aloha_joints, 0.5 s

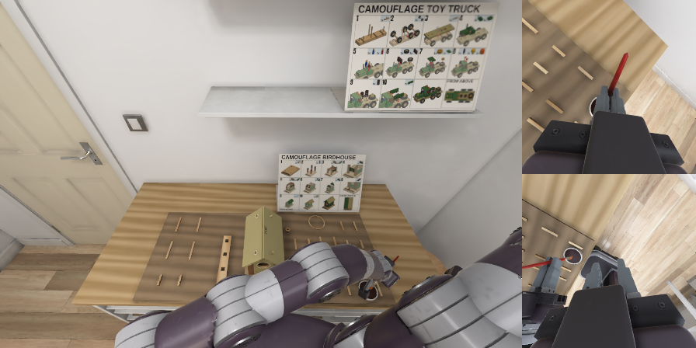R joints 66 19 30 99 0 32 -19, 208 -530 204, 0 0 -100, -74 -68 0, 30. L joints -68 76 -6 63 -2 11 13, 312 -428 124, 22 -53 -82, -85 -51 10, 7. Torso joints 789. Base. Camera 24 -3 870, 73 1 -69, 2 -100 0
[-1.185, 1.330, -0.097, 1.104, -0.042, 0.185, 0.227, 0.07, 1.158, 0.338, 0.517, 1.724, -0.005, 0.560, -0.324, 0.32, 0.789, 0.000, 0.000, 0.000]

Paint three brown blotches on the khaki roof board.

[-1.192, 1.355, -0.084, 1.094, -0.074, 0.157, 0.263, 0.01, 1.158, 0.340, 0.517, 1.723, -0.005, 0.561, -0.325, 0.32, 0.789, 0.000, 0.000, 0.000]
